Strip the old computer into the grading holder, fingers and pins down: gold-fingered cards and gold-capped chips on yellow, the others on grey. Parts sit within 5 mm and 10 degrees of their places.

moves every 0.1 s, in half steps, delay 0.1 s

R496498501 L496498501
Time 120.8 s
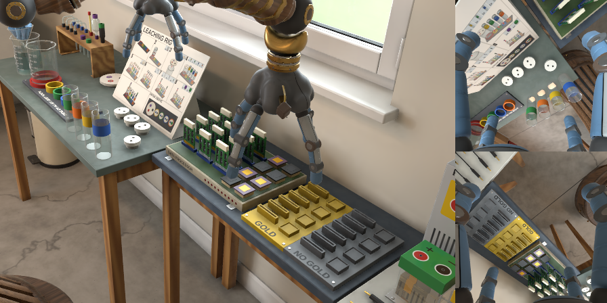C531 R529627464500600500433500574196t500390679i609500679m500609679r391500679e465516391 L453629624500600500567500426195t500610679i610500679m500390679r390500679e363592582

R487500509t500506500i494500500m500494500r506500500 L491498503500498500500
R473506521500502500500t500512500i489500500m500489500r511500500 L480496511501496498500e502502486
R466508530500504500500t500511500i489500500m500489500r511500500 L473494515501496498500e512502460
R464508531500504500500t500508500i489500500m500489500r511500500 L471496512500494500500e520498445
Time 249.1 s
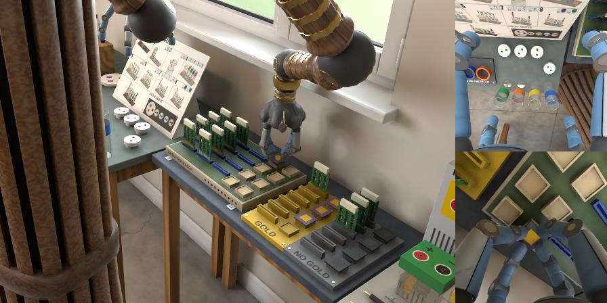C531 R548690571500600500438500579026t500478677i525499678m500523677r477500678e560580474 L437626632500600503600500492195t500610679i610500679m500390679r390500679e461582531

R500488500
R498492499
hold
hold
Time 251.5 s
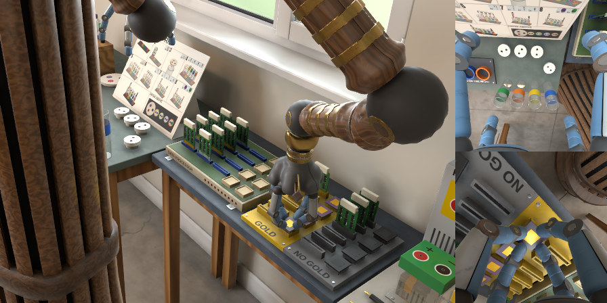C531 R549694497500600501438500579027t500478677i526499678m500524677r477500678e565573407 L437626632500600503600500492195t500610679i610500679m500390679r390500679e461582532

hold
R498502499t500504498m500491496r510500495
R498506499i491501496m500492496r509500496
R498508499t500503498i492501496m500493496r508500496
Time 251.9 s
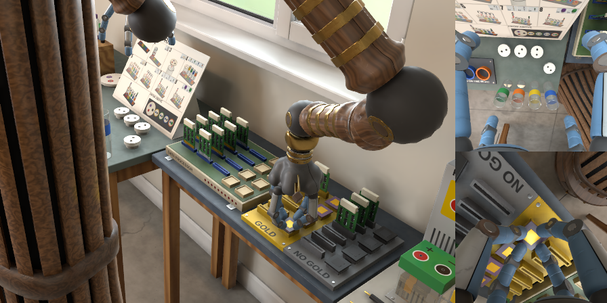C531 R549695497500600500438500579027t500478677i526499678m500524677r477500678e565573407 L437625631500600503600500492195t500610679i610500679m500390679r390500679e461582532

R497508501t500503499i493501497m500494497
Rr507501497
Rt500502499
Ri494501497
Rm500495498
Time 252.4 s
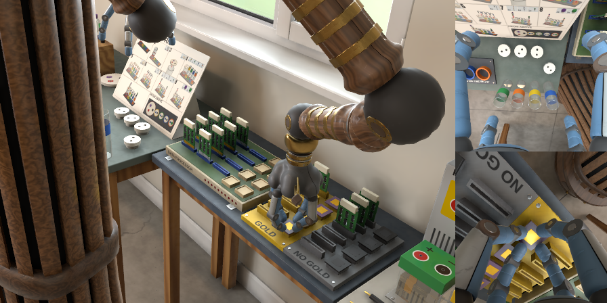C531 R549696497500600500438500579027t500477677i526499678m500523677r477499678e564574408 L437626632500600503600500492195t500610679i610500679m500390679r390500679e461582532

Rr506501497
R498498499t500500499i496501498m500498499r503500498
Rt500496501i501501500m500502500r498500500
Rt500493502i503501501m500506501r494500501
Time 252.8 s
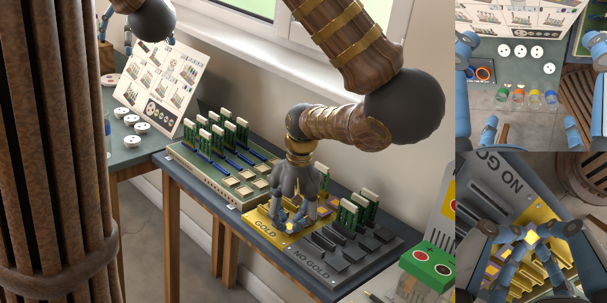C531 R549696497500600500438500579028t500477677i526500678m500524677r476499678e564574408 L437626632500600503600500492195t500610679i610500679m500390679r390500679e461582532

Ri504501501
Ri503500501
R497496501
R493478503
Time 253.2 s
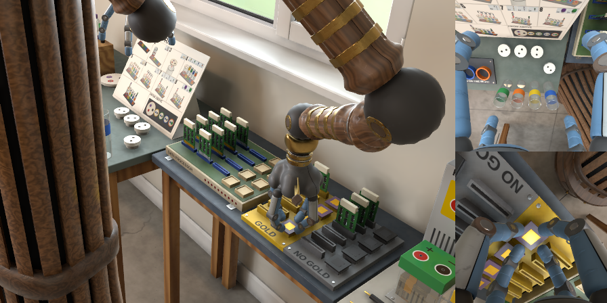C531 R549696497500600500438500579039t500471679i529500678m500529678r471499679e564574408 L437626632500600503600500492195t500610679i610500679m500390679r390500679e461582532

R488460512t500503500i498500500m500498500r502501500
R472458535500506500500t500502499i498500499m500498499r502501499
R455464560500514500500t500505498i493500497m500494497r507500497
R444468574500520500500t500499500i501500500m500500501r499500500e472548551
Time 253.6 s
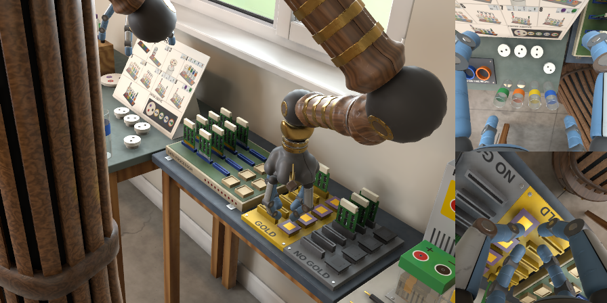C531 R544688505500600501443500582034t500473678i526500677m500527677r474500678e564575411 L437625631500600504600500492195t500610679i610500679m500390679r390500679e461582532

R439470580500524500500t500502499i498500499m500498499r503500499e462556556
R439472580500526500500t500504499i495500498m500495498r506500498e459556562
R441472579501528498500t500505498e455552564
R441472579501530498500e448552567
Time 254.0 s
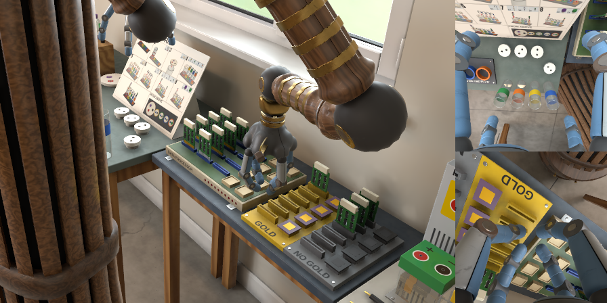C531 R531681523500600500460500592026t500477677i522500676m500522676r479500676e555587424 L437626632500600503600500492195t500610679i610500679m500390679r390500679e461582532

R440472578500530500500t500496502i506500503m500506503r495500503e445550569
R440472578500530500500t500498501i502500501m500502501r498500501e438548573
R441472579501530498500t500497502i504500503m500504503r495500503e433546574
R441472579501530498500t500500501i500500501m500500501r501500500
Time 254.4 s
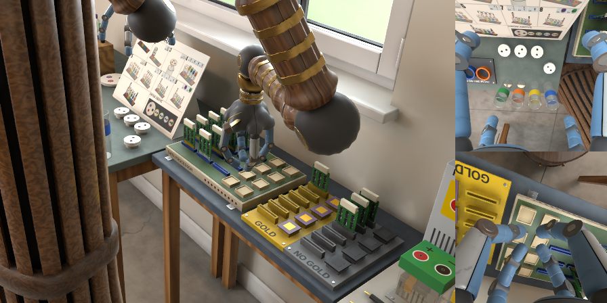C531 R520676539499600500480500598030t500475678i524500677m500525677r477500677e546596436 L437626632500600504600500492195t500610679i610500679m500390679r390500679e461582531

R441472576501528498500t500503499i495500498m500495498r505500498
R448476567501522498500t500500501i501500501m500500501r498500501
R456480555503516499500e442518554
R461482549504514498500t500498501e453512549
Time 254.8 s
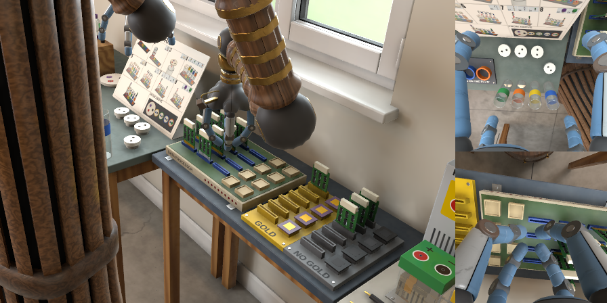C531 R507670556499600499501501600030t500475679i524500678m500525679r476500678e528604455 L437626632500600503600500492195t500610679i610500679m500390679r390500679e461582531

R461486549502514497500e481498556
R462490552503512499500e515482565
R464492553503510499500e535472570
R463506555e525472571
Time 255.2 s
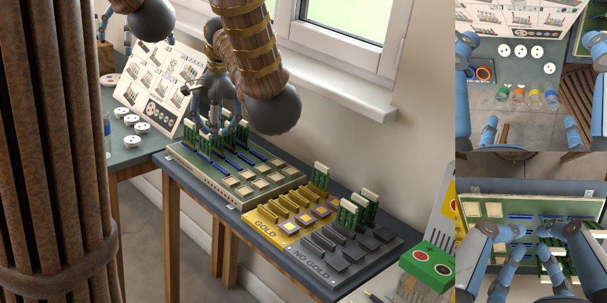C531 R500668566500600499510501599032t500475679i526500679m500525679r474500679e526603464 L437626632500600504600500492195t500610679i610500679m500390679r390500679e461582531

R462522552e504478563
R472534535503500502500e495490539
R487538513
R499526502
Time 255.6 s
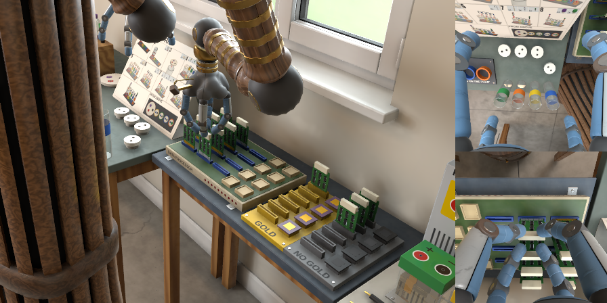C531 R493674576500600499512501599032t500475679i526500679m500525679r474500679e528599478 L437626632500600503600500492195t500610679i610500679m500390679r390500679e461582531

hold
hold
hold
hold
